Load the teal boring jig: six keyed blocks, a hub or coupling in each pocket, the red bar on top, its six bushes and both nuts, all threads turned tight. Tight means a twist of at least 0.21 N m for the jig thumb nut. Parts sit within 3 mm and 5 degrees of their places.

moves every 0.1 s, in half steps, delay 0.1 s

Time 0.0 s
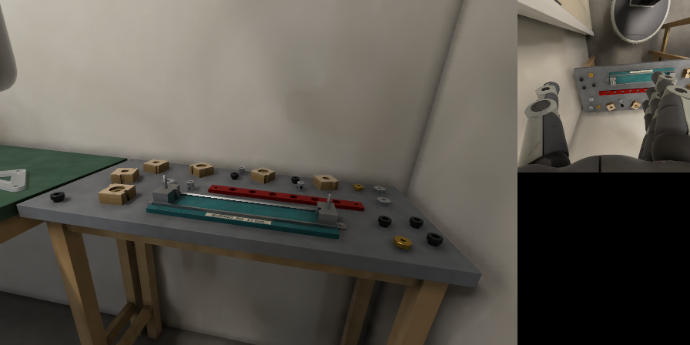C519 R548458323500600500404500528152t500408676i530590678m500590678r470590678e467358274

hold
B505500494
B517500479
B531499462
R504502505 B539498451
B539498452
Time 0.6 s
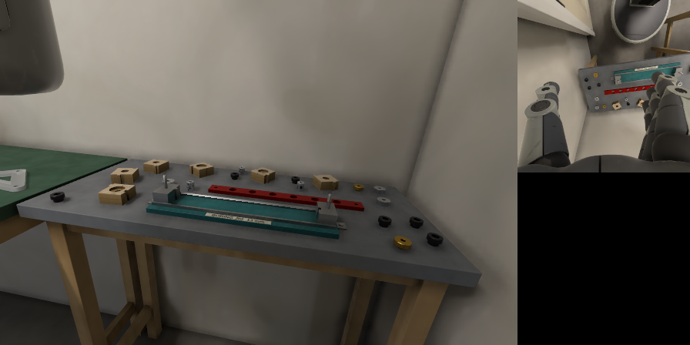C519 R557458323500600500407500537152t500408676i530590678m500590678r470590678e472358282

B531499464
B516500481
R496498498
R496498498
hold
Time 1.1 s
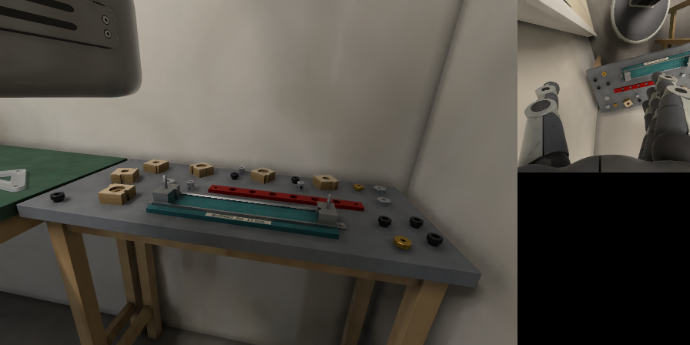C519 R564458321500600500410500544152t500408676i530590678m500590678r470590678e477358287

hold
hold
hold
hold
hold
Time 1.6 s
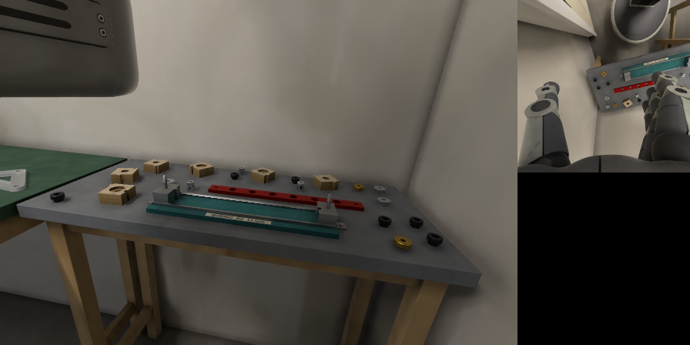C519 R564458322500600500410500544152t500408676i530590678m500590678r470590678e477358287

hold
Ri500504499r500504499
Ri500514494r500514494
Ri500524486r500524486
Ri500521487r500521487
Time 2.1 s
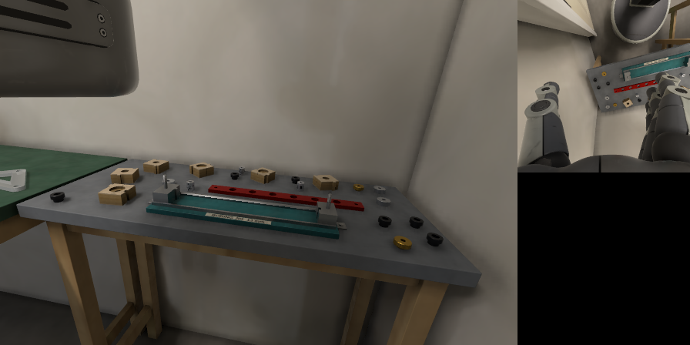C519 R564458322500600500410500544152t500408676i530604672m500590678r470604672e477358287

Ri500516489r500516489
Ri500513490r500513490
hold
hold
R485508506t500502500m500499500
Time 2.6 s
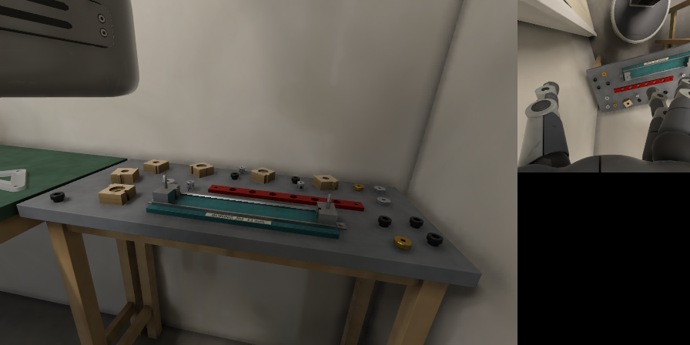C519 R564458322500600500410500544152t500407676i530624658m500590678r470624658e477358287

R468518512500498500500t500510500m500490500
R447530521500492500500t500512500m500488500
R426542530499484502500t500511499m500489499
R412552536497474501500t500509499m500490499
R405556539497464501500t500507500m500489500
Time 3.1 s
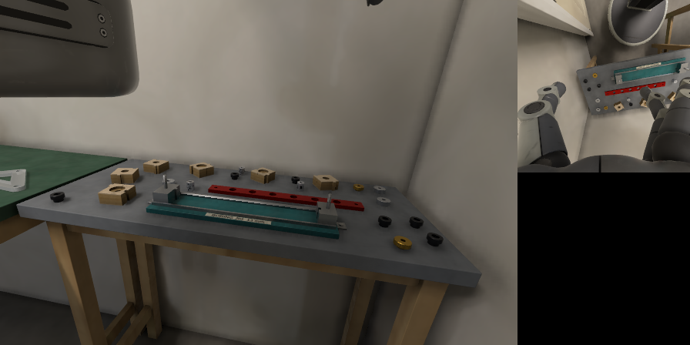C519 R548468328500600499405500532129t500422676i530624657m500574678r470624657e467356292

R404556538498458504500t500506500m500488500
R405556539498458504500t500506500m500488500
R405556539496458503500t500507500m500488500
R403556540496458503500t500508500m500488500
R403556540499458502500t500509499m500488500
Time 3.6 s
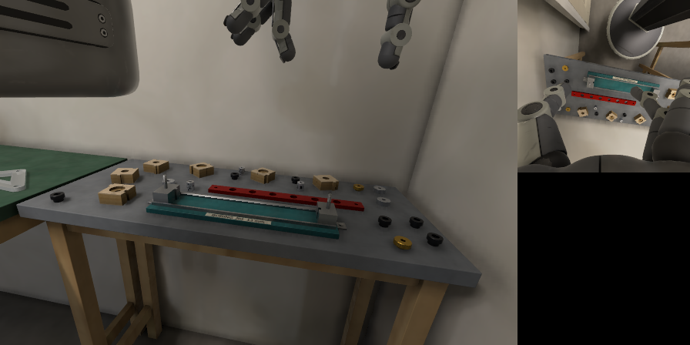C519 R521484339499600495400499492101t500431676i530624657m500556678r470624657e457355298

R404556538499458502500t500509500m500495500
R404556538497458501500t500509500m500495500
R405556539497458501500t500510500m500496500
R406556537496458503500t500510500e555506503
R409556537496460503500t500510500e586512506
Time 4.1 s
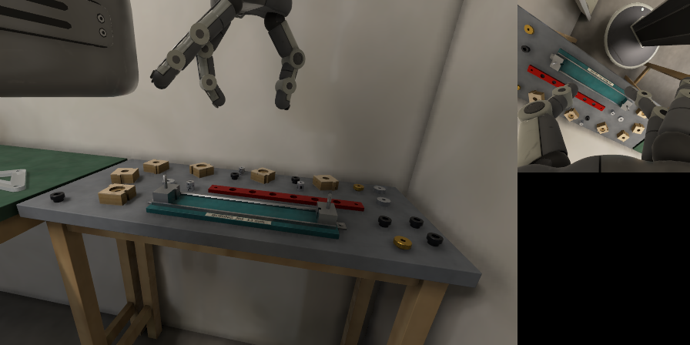C519 R494500349502600491412498453079t500445676i530624657m500547678r470624657e462355300

R412554536499462502500t500501500m500494500e608522516
R411552538499462502500t500500499m500499500e615534536
R413550537498462499500t500504499m500495499e610546561
R416552536498462499500t500514499i500496503m500484497r500496503e599556582
R420550533498464499500t500501500i500500499m500501500r500500499e584564592
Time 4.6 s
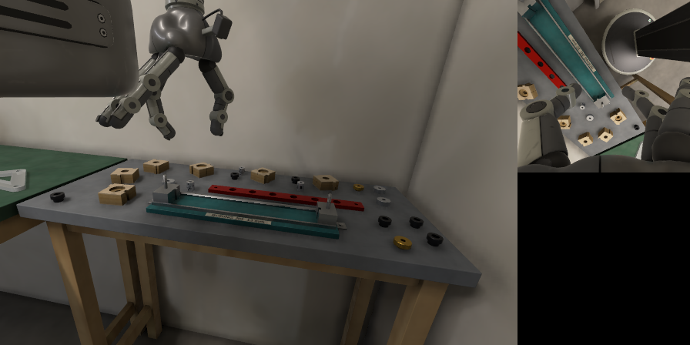C519 R469515359506599490436496424063t500452675i530623658m500539677r470623658e491366314

R426544530498468499500t500500501m500507501e557564595
R429540529500470500500i500503498r500503498e520552596
R429540529500470500500t500499500
R427542528498468499500m500502500
R426544530499468497500
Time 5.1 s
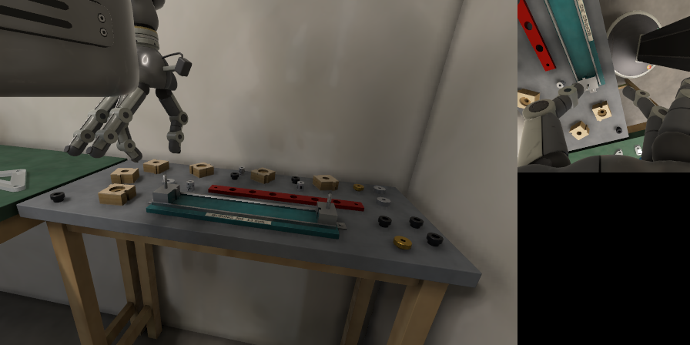C519 R449527367510599490462495408070t500452676i530625657m500545678r470625657e495381342

R421546532499466497500
R414550532498464499500e445560595
R416552532500470500500e444562585
R424552531501478498500e441560575
R441546524503486499500
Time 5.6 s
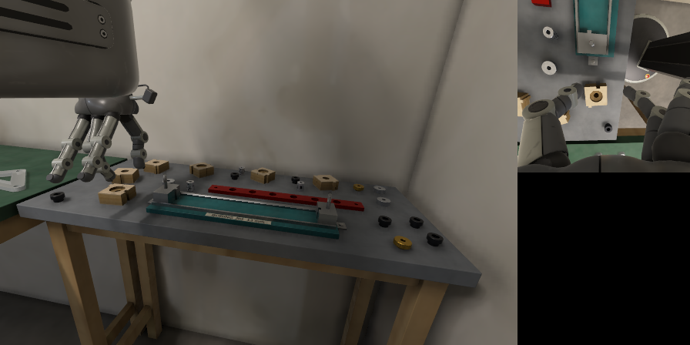C519 R426541376515599493490494401070t500452676i530625657m500546678r470625657e479398367

R463536514502494501500
R483524506
R495514502
R499506502
R500502500
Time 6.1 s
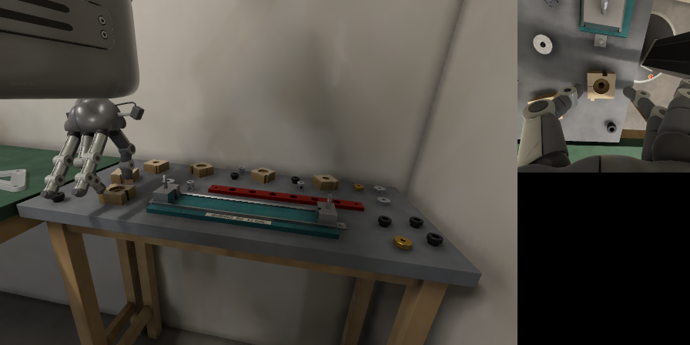C519 R421548378515599494493495400070t500452676i530625657m500546678r470625657e474404373

R501502498
hold
hold
R502508501
R502518501
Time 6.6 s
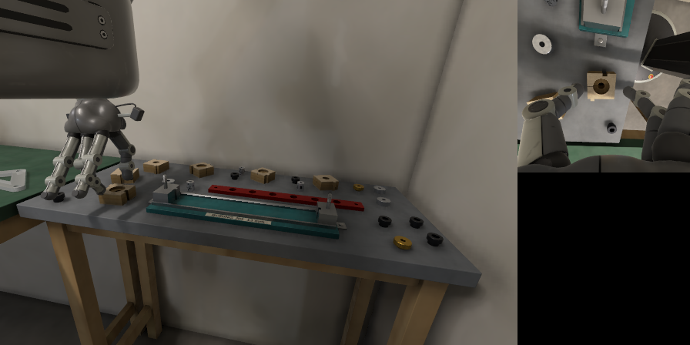C519 R421549378515599494493495400070t500452676i530625657m500546678r470625657e474405373

R502522501
R502520501
R502518501
R500514500
hold
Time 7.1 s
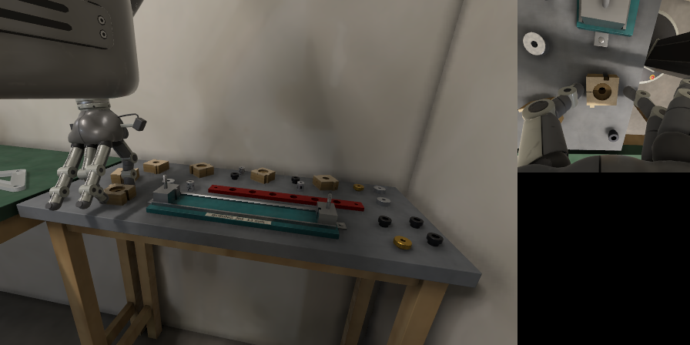C519 R421554378514599493493495400070t500452676i530625657m500546678r470625657e472409376

hold
R502500501
hold
R500500500
hold
Rt500508500m500492500
Rt500512500m500488500
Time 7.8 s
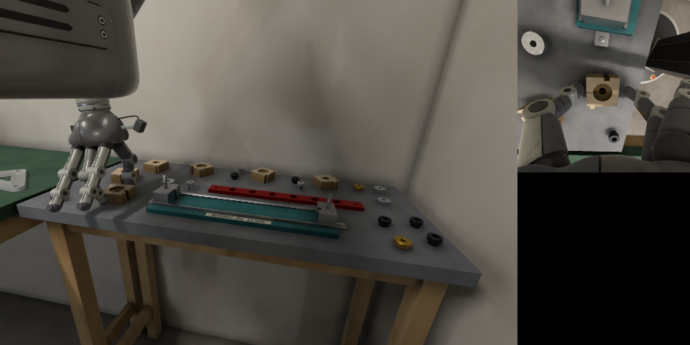C519 R421554378514599494493495400070t500452676i530625657m500545678r470625657e472409376

Rt500508500m500493500
Rt500507499i500498501m500489498r500498501
Rt500517496i500495504m500474493r500495504
Rt500528491i500493506m500459484r500493506
R500490500t500530490i500492506m500458483r500492506
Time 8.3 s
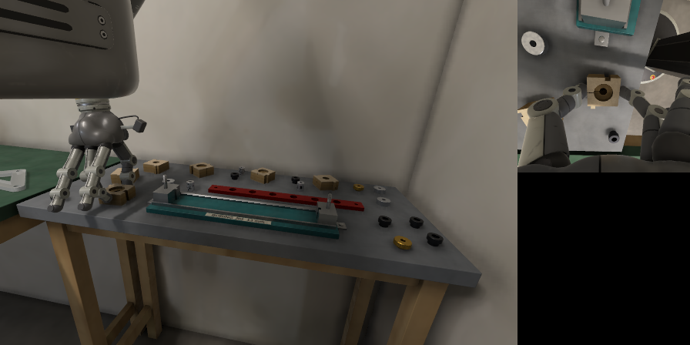C519 R421554378514599494493495400050t500461676i530621660m500534677r470621660e472409376

R500474500500502500500t500530490i500492506r500492506
R504462500500518500500t500528492i500492506m500460485r500492506
R510460499498542499500t500527492i500492505m500461485r500492505e534480480
R519462499498562499500t500526492i500492505m500462486r500492505
R526464498500578500500t500525493i500492505m500463487r500492505
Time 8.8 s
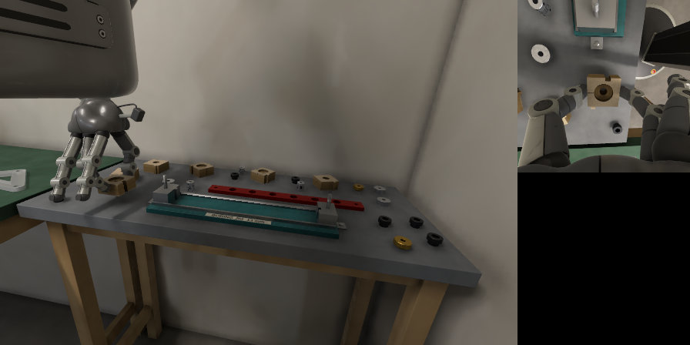C519 R423546378513599490471495405049t500462675i530608669m500535677r470608669e479403371

R529468498500588500500i500492505m500464487r500492505
R534472496500590500500e558484461
R538476498499588502500i500496502r500496502
R540478497499588502500
R541480495500588500500t500524493i500498500r500498500
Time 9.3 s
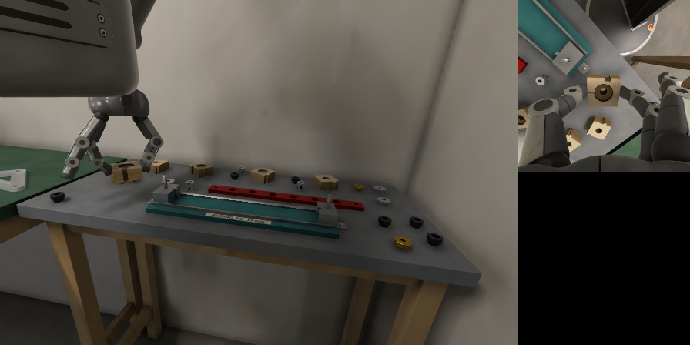C519 R432538378501599484409494459049t500462675i530599675m500535677r470599675e493397359

R541482495500588500500i500498501r500498501
R541486495498588499500i500497501r500497501e540476449
R544488495498588499500
R544488495500588500500
R542488494500588500500
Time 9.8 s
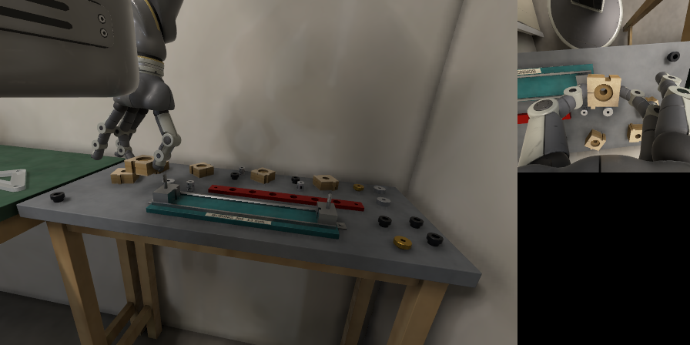C519 R443534376489599489409495542049t500462675i530595676m500535677r470595676e502389345

R542488494500588500500
R542488494500588500500e497464452
R542490494500588500500
R541492495500586500500
R541494495500576500500
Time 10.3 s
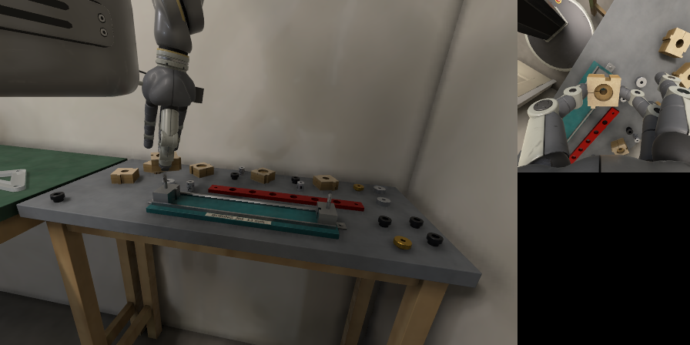C519 R455531375484599501473495596049t500462675i530595676m500535677r470595676e499378333

R540498494500562500500
R532512495500542500500
R520532497500518500500
R507546499498504499500
R502548501
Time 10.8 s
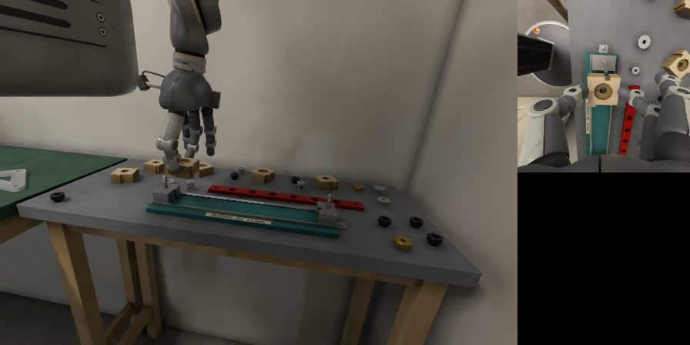C519 R463535374485599507515495599049t500462675i530595676m500535677r470595676e494378336

R500538500501500498500
R500520500
R500508500
R500504500
R500504500
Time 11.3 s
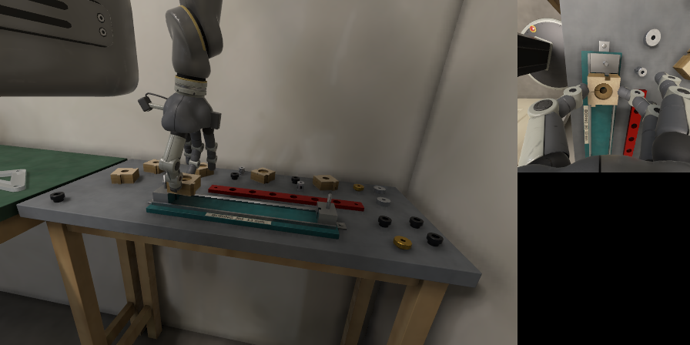C519 R463542374486599508515495599049t500462675i530595676m500535677r470595676e490380344

hold
hold
hold
hold
hold
R498498499497500496500
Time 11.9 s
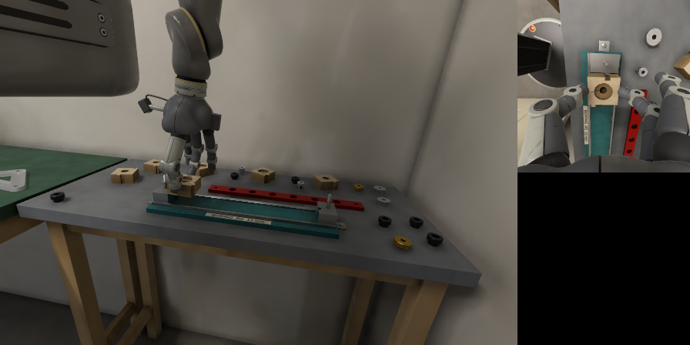C519 R463543374486599508515495599049t500462675i530595676m500535677r470595676e489380345

R498498499497500494500
R496498500
R497500501497500496500
R501500498
hold
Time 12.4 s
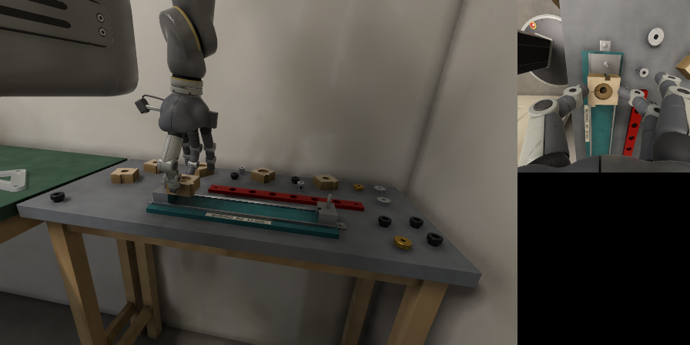C519 R463543374490599505515496599049t500462675i530595676m500535677r470595676e485379347

R500502500
R500504500
R500506500
R500508500
hold
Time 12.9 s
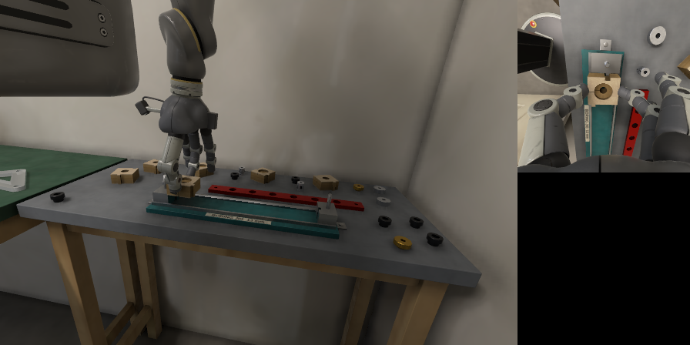C519 R463544374490599505515496599049t500462675i530595676m500535677r470595676e484380348

hold
hold
R497494501
R497486501497500496500e501490487
R498486499498500495500e488490493
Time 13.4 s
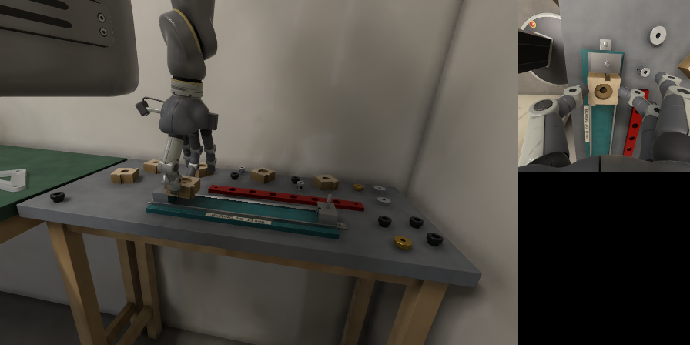C519 R463543374490599505515496599049t500462675i530595676m500535677r470595676e484379347

R498492499499500493500e479490500
R499498502e484496505
Re493500505
R502502501
hold
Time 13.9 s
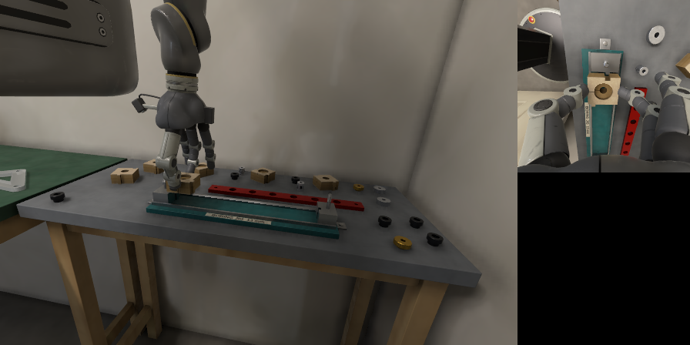C519 R462542374494600505515496599049t500462675i530595676m500535677r470595676e481378347

R498500499
hold
hold
hold
hold
R500504500
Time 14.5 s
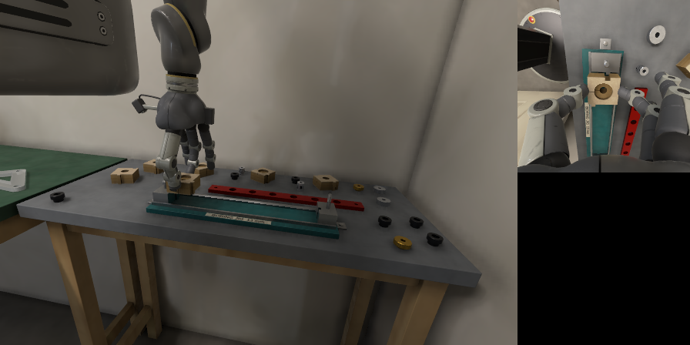C519 R462542374494600504515496599049t500462675i530595676m500535677r470595676e480378348

R501506498501500503500
R500508500
R503506499
R500506500
R500506500
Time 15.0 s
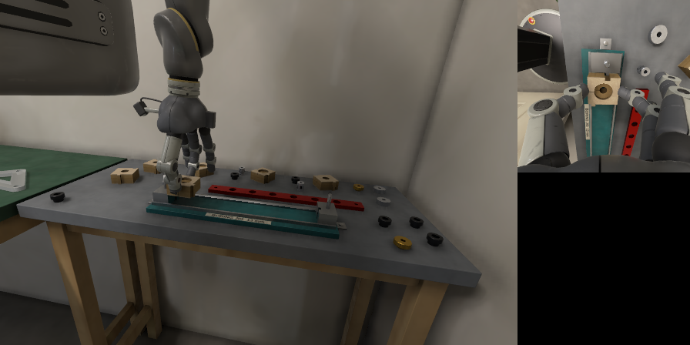C519 R463544374493600505515496599049t500462675i530595676m500535677r470595676e480379349

R500506500
hold
hold
hold
R497492501498500495500
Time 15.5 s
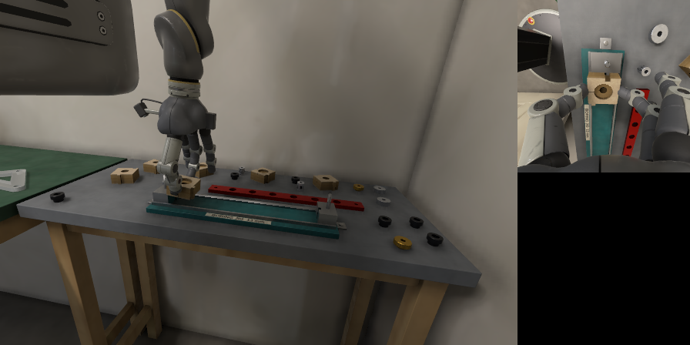C519 R463544374493600505515496599049t500462675i530595676m500535677r470595676e480379350

R497484501498500492500
R496486500498500492500
R498494499498500492500
R499500502498500495500
R499502502
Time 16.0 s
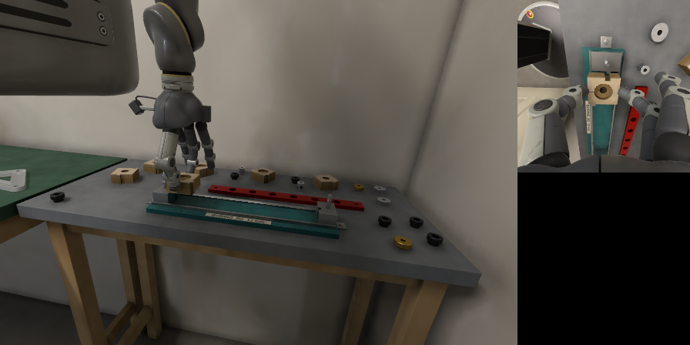C519 R462542374499600503515497599049t500462675i530595676m500535677r470595676e473377350

hold
hold
hold
hold
hold
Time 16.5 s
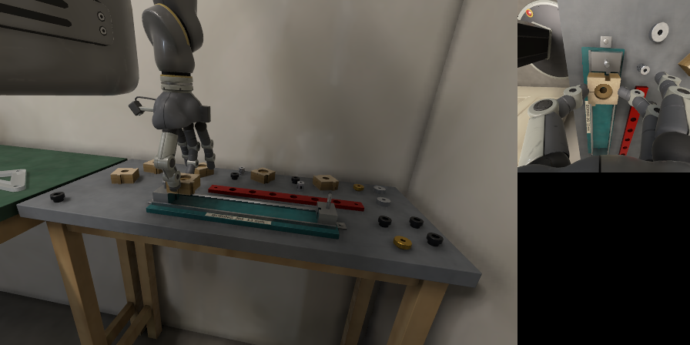C519 R462542374499600503515497599049t500462675i530595676m500535677r470595676e473377350

hold
hold
R500504500
R500506500501500503500
R500506500
R503506499
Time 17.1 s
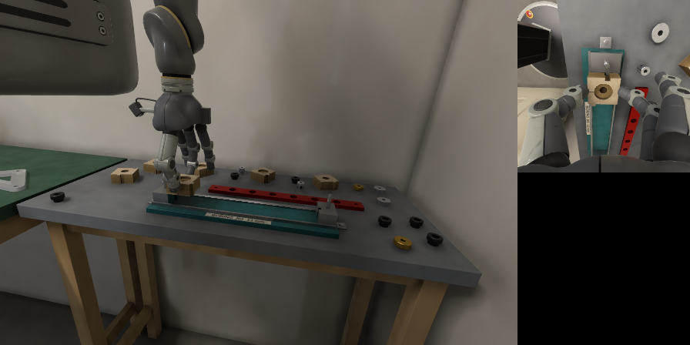C519 R462543374498600504515497599049t500462675i530595676m500535677r470595676e473378351

R501508498
R500508500
hold
hold
R497504501500500500500
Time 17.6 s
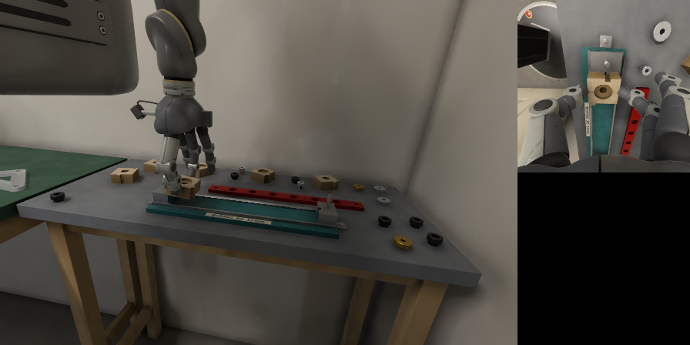C519 R463544374498600504515496599049t500462675i530595676m500535677r470595676e472378352

hold
R497502501
R497500501
R497494501
R497486501499500497500
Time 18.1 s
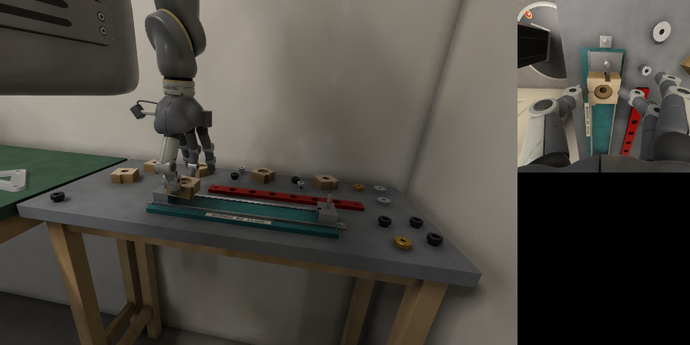C519 R462543374498600504515496599049t500462675i530595676m500535677r470595676e472378351

R498486499497500489500
R497492501497500485500
R496498503498500487500
R497500501498500492500
hold
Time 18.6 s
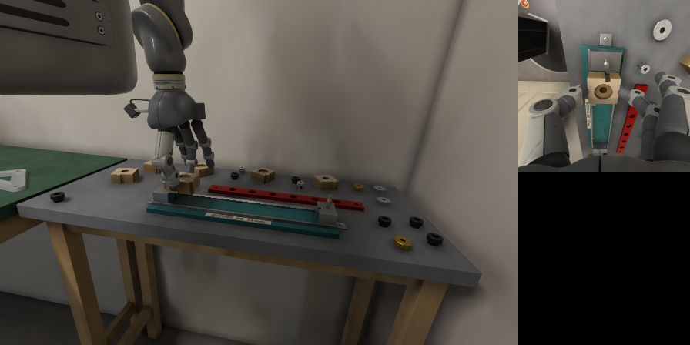C519 R462542374508600502514497599049t500462675i530595676m500535677r470595676e463376352

R500502500
R500502500
hold
hold
hold
